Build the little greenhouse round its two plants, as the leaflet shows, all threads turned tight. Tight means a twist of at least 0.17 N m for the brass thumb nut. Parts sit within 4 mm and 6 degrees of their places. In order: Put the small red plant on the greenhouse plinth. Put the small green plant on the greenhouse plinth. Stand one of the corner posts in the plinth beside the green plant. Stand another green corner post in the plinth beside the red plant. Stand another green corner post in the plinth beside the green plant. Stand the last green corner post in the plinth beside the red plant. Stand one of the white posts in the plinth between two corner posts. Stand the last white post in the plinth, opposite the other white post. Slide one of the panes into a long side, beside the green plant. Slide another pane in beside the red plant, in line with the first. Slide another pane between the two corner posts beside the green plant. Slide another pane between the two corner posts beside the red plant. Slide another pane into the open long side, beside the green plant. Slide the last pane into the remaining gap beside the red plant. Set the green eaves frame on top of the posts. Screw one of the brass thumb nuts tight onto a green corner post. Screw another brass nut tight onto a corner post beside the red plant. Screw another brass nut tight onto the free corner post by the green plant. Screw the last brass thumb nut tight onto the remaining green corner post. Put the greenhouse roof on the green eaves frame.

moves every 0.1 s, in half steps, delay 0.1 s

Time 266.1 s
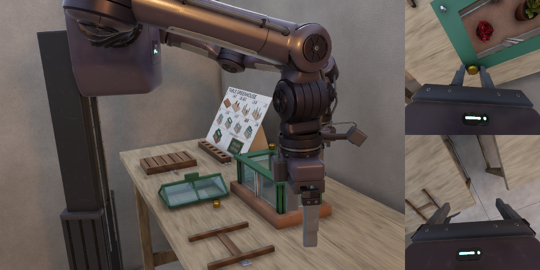C516 R540582396500600500501500400110e473484381 L581602510500600500493500600034e525521558

hold
hold
hold
hold
hold
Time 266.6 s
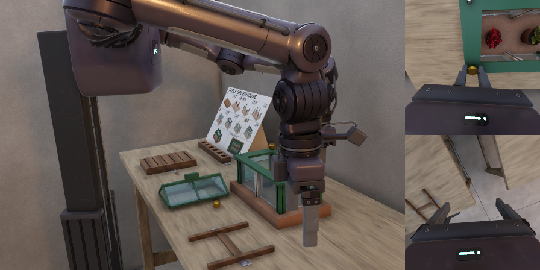C516 R540582396500600500501500400110e473484381 L581602510499600500475500597024e525521558

hold
L496498502499546498500
L496498502499594498500
L496498502500610500500
L496498502500612500500e510474489
L496498502500612500500
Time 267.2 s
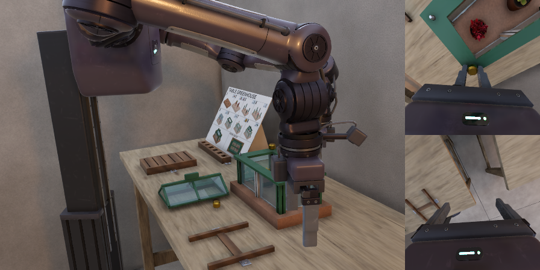C516 R540582396500600500501500400110e473484381 L581602510500600500551500586024e527518558

L497498504500610500500
L496498502500610500500
L496498502500612500500
L496498502498612501500
L496498502498612501500
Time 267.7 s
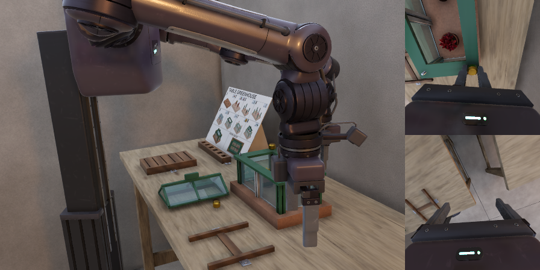C516 R540582396500600500501500400110e473484381 L581602510499600501600501496024e528513557

L495498503499610498500
L495498503499610498500
L497498504500612500500
L497498504500612500500
L496498502500612500500
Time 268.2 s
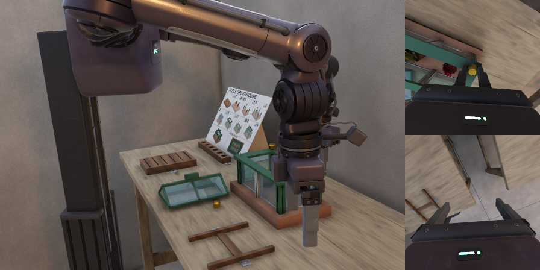C516 R540582396500600500501500400110e473484381 L581602510500600501545501410024e530509558

L496498502499612498500
L496496502499610498500
L496496502500610500500
L496496502500612500500
L496496502500612500500
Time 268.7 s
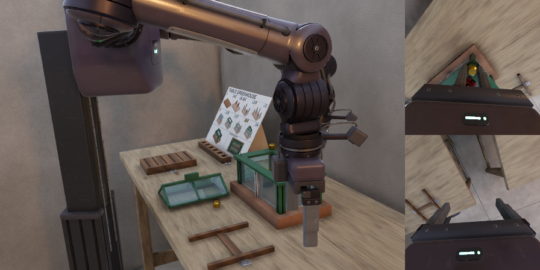C516 R540582396500600500501500400110e473484381 L581602510501600500443501418024e531504558

L496496502500612500500
L495498503500604500510e503474483
L495498503500564500505
L495498504500524500500
hold
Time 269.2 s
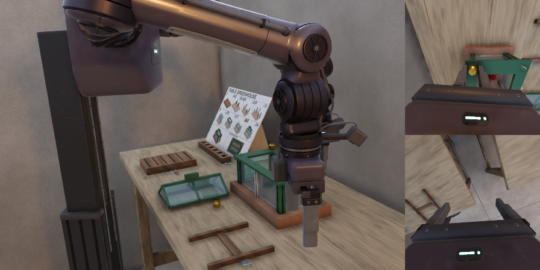C516 R540582396500600500501500400110e473484381 L580602510500600500403500476034e532499557

L497496504500500500466
hold
hold
hold
L496498502499506498500
L496498502499538498500
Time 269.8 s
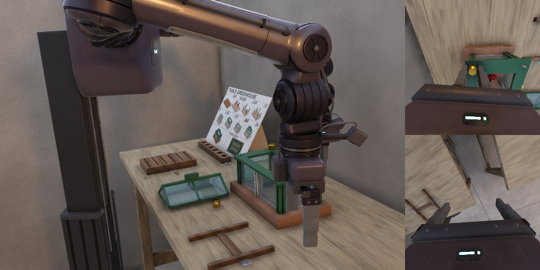C516 R540582396500600500501500400110e473484381 L581602510500600500403500476024e532499557

L496498502500574500500
L495498504500588500500
L496498502500586500500
L497498504500554500500
hold
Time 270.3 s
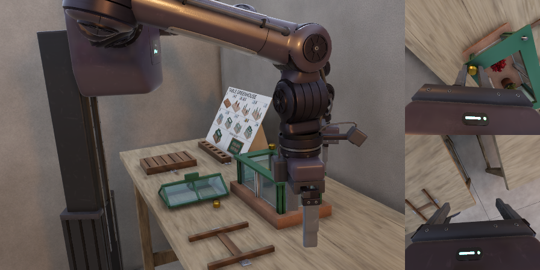C516 R540582396500600500501500400110e473484381 L581602510500600500409500541025e532494555

hold
hold
hold
L497498504500500500510
hold
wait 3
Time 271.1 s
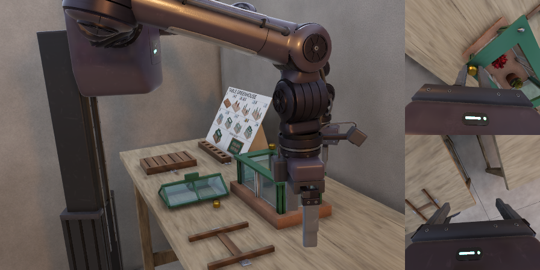C516 R540582396500600500501500400110e473484381 L581602510500600500410500543026e532494555

hold
hold
hold
L495476503500496500500
L493456503500486500500
L489452510500464500500
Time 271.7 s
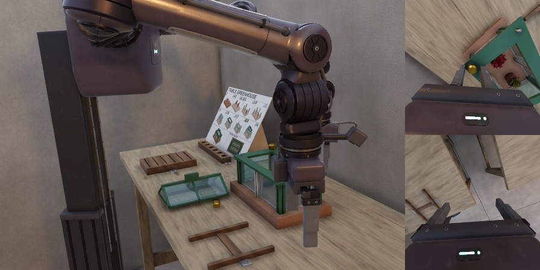C516 R540582396500600500501500400110e473484381 L580597510500600500408500539034e532491557

L480458518500442500508
L471462533500432500500
L463468548500430500500
L456468567500428500500
L450470581500428500500
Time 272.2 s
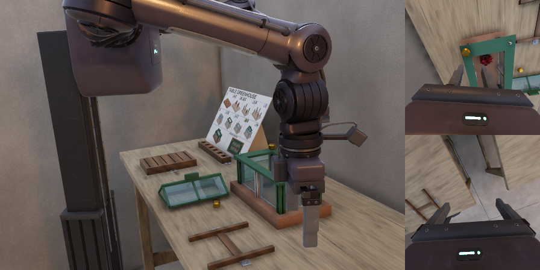C516 R540582396500600500501500400110e473484381 L574588518501600500401501484042e533488570

L441474592498430501500
L435480597498430501500
L431486599501428502500e458488595
L427494598501428502500e451482589
L426504592501428502500
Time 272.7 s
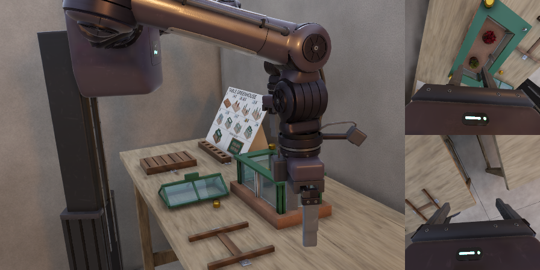C516 R540582396500600500501500400110e473485381 L557582544501600500434500425042e524486601

L424514587501428502500
L425524580501430502500
L426528573500430500500
L424536564500428500500
L426542555500428500500
